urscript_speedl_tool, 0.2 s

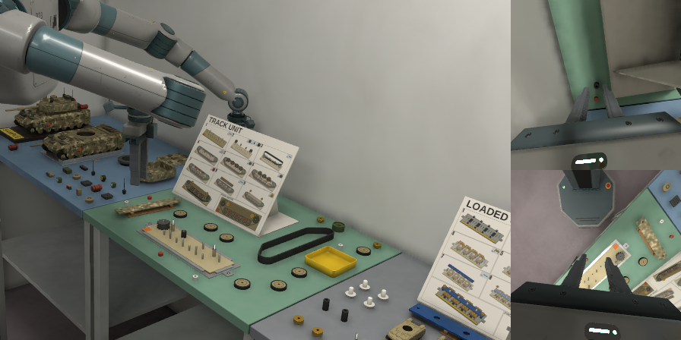R -269 646 1622, 0 100 0, 19 0 98, 46. L -15 797 2155, 0 100 0, -72 0 -69, 32. Base. Camera 1658, 3 35 94, 100 -8 0

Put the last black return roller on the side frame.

speedl(in_tool([0.000, 0.000, 0.000, 0.00, 0.00, 0.00]), a=5) # right
rq_move(163) # right
speedl(in_tool([-0.005, 0.004, 0.057, 0.00, 0.00, 0.00]), a=5) # left
rq_move(191) # left
set_base([0.000, 0.000, 0.00])
